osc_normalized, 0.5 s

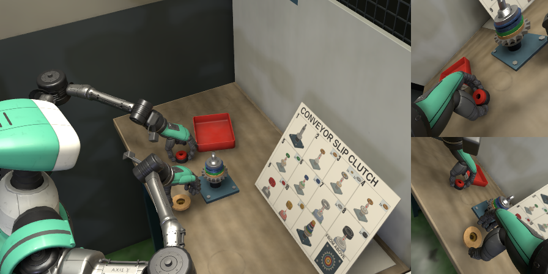R 470 -3 50, 1 0 -100, 90 44 1, 60, tips 15 8 124, 21 83 125, 4 83 126, -12 78 122, -27 80 110. L 549 189 14, -1 0 -100, -98 18 1, 36, tips 15 -21 124, 24 -73 125, 6 -72 125, -10 -43 56, -22 -42 51. Base. Camera 179 -1015 1117, 28 72 -63, 91 -40 -6

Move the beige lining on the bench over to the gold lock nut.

[0.073, 0.012, 0.626, 0.002, 0.006, 0.006, -0.87, 0.000, -0.073, 0.000, 0.000, 0.083, 0.000, 0.000, 0.083, 0.000, 0.000, 0.118, 0.000, -0.001, 0.095, -0.025, 0.000, 0.000, 0.000, 0.000, 0.000, 0.000, 0.56, 0.000, 0.000, 0.000, 0.000, 0.000, 0.000, 0.000, 0.000, 0.000, 0.000, 0.000, 0.000, 0.000, 0.000, 0.000, 0.000, 0.000, 0.000]
